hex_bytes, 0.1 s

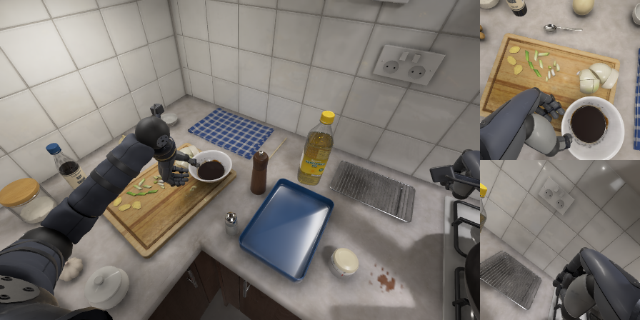R 442 375 308, 18 93 33, 44 -38 82, 0, tips 21 44 80, 18 47 124, 6 44 74, -10 40 66, -22 39 60. L -156 518 482, 62 71 33, 76 -65 -2, 36, tips 15 -21 124, 21 -72 126, 4 -72 125, -13 -72 122, -27 -75 109. Base. Head 18 45. Camera 637, 0 71 71, 100 0 0

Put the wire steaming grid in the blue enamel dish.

800800800800800800FFF8008008008008008008008008008008008008008008007F282680E7FC7C68EB9FF800800800800800800800800800800800800800800800800800800800800
